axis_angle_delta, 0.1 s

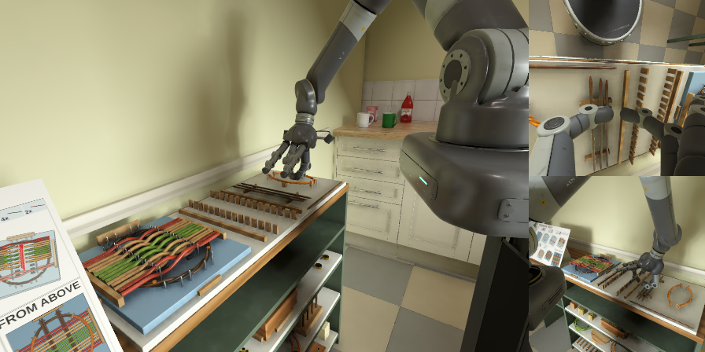R 399 -336 101, 14 32 -94, 37 86 35, 9, tips 0 -17 158, 30 122 159, 0 15 160, -30 124 157. Base. Camera 309 518 390, 20 -93 -31, -98 -20 -4

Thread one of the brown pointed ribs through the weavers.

position: -2.2 -2.2 -1.8; rotation: 1.00 0.04 -0.01 1.1; gripper: 0.9; thumb: 0.0 0.0 0.0; index: 0.0 0.3 -0.3; middle: 0.0 0.0 0.0; ring: 0.0 0.0 0.0
base: 0.0 0.0 0.0
